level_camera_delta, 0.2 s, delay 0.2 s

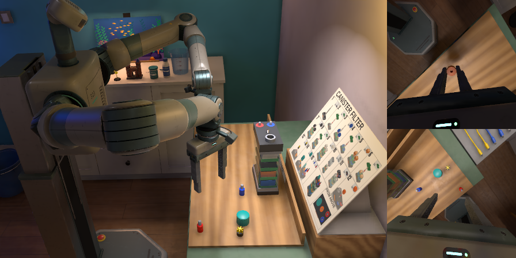R 12 729 881, 0 100 0, -78 0 -62, 88. L 3 831 1302, 0 100 0, 59 0 81, 29. Base. Camera 1720, -3 52 85, 100 5 0

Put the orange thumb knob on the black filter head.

R500500500 L537436415500461500496 B500500500
